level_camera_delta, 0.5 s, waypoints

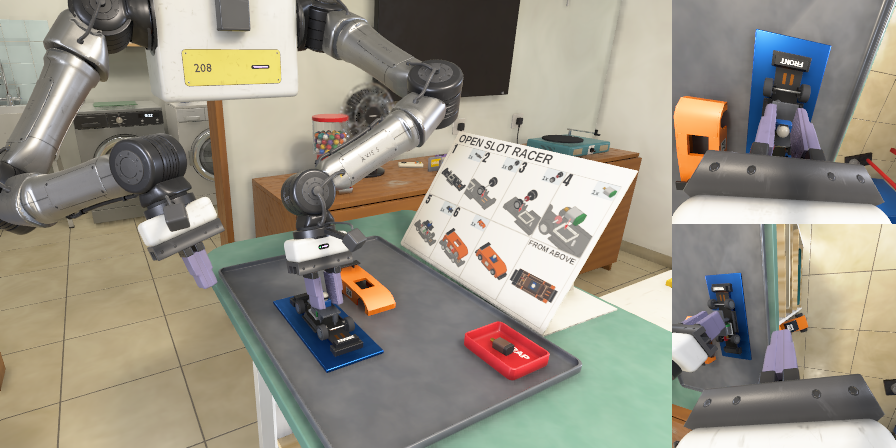R -184 296 560, 38 91 -18, -78 21 -59, 0. L -16 375 640, 17 94 -30, -88 1 -47, 21. Base. Camera 440, 0 36 93, 100 0 0

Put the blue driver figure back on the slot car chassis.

R500500500500500500501 L500507500500500500494 B500500500
